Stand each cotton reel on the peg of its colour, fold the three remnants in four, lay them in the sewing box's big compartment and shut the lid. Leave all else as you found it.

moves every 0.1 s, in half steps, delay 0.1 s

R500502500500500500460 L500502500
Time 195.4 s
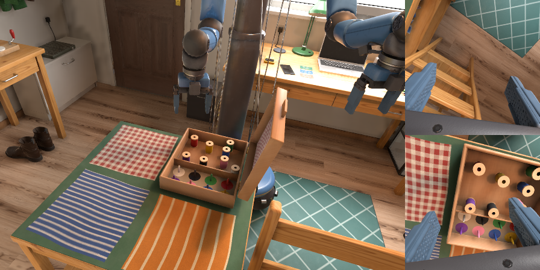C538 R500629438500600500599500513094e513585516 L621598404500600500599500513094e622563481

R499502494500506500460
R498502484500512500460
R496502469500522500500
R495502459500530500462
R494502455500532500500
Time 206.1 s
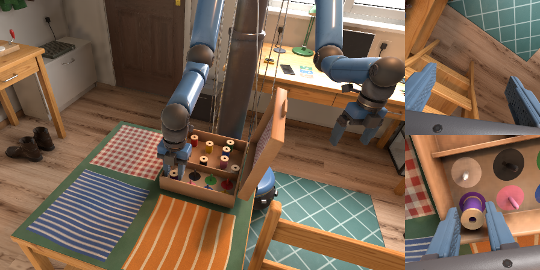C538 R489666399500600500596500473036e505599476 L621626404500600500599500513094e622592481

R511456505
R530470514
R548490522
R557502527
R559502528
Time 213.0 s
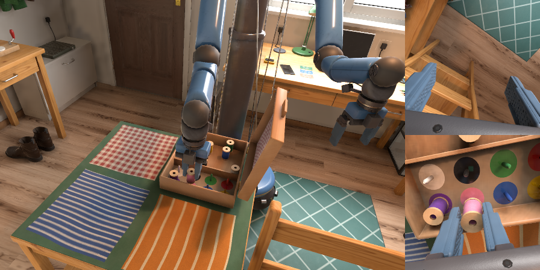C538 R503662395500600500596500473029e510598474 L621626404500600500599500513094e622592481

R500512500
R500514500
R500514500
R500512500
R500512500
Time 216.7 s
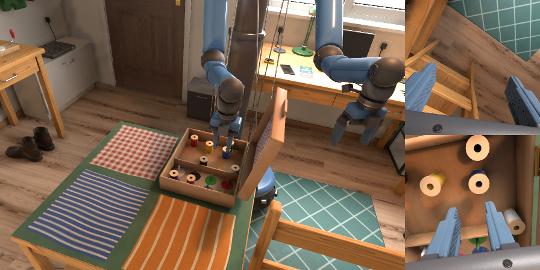C538 R530658427499600500596500473036e518612504 L621626404500600500599500513094e622592481

R526502530
R512504516
R503504504
hold
hold
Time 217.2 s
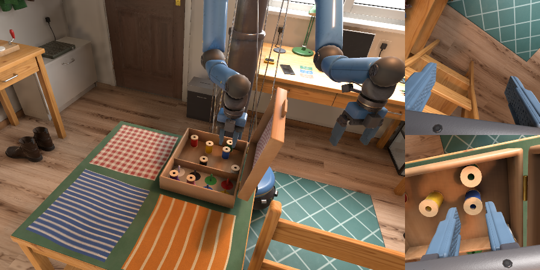C538 R534658432500600500596500473036e518613510 L621626404500600500599500513094e622592481

R500508500500500500507
R500516500
R500526500
R500530500
R500532500
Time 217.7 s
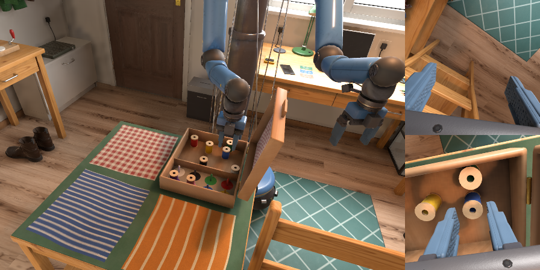C538 R534662432500600500596500473043e518613510 L621626404500600500599500513094e622592481

R502530500
R502526500
R500518500
R500510500
hold
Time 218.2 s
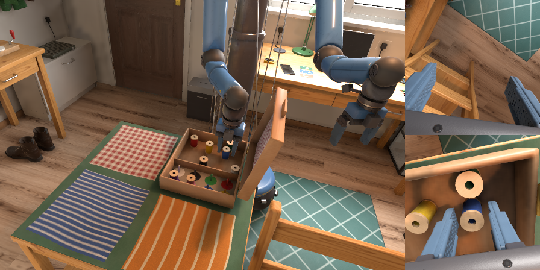C538 R534668432500600500596500473043e518613511 L621626404500600500599500513094e622592481

hold
hold
R500502500500498500475
hold
hold
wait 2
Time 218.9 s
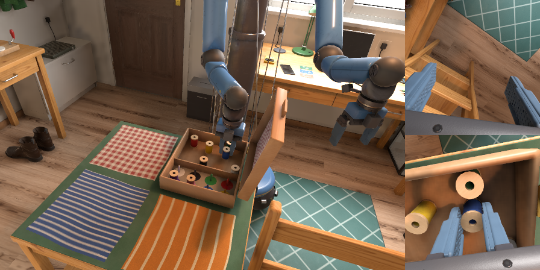C538 R534669432500600500596500474028e518613511 L621626404500600500599500513094e622592481

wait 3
R500488500
R500470500
R500454500
R498446500
R495452489
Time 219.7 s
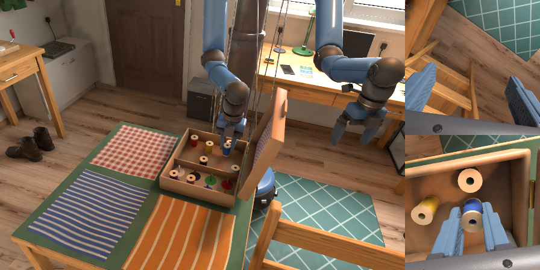C538 R534662432500600500596500474028e518613510 L621626404500600500599500513094e622592481

R491466477
R483484460
R477496447
R473500440500502500500
R475502440
